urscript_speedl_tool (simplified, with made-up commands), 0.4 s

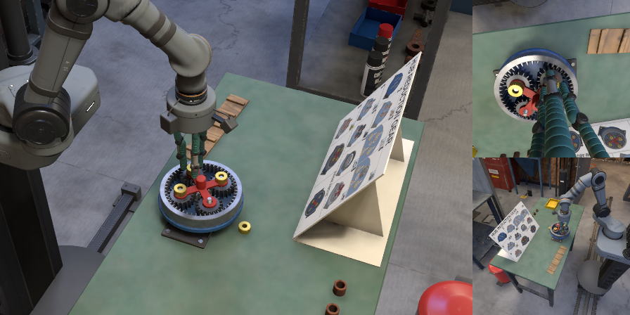R -61 1043 1048, 0 100 0, -26 0 97, 25. Base. Camera 1135, 2 70 72, 100 -3 0

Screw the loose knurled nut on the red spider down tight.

speedl(in_tool([0.000, 0.000, 0.000, 0.00, 0.00, 0.34]), a=5)
rq_move(224)
set_base([0.000, 0.000, 0.000])
